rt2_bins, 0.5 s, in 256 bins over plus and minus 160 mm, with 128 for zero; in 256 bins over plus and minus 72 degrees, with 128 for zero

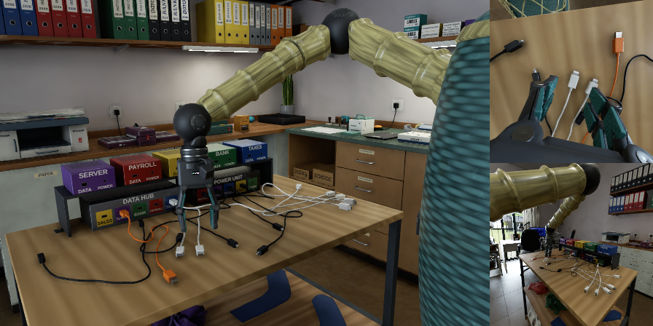R 678 -56 71, -9 8 -99, 71 71 0, 58. Base. Camera 132 565 398, 54 -81 -23, -84 -55 -2

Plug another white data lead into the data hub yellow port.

0 133 126 105 128 129 128 182 128 128 128
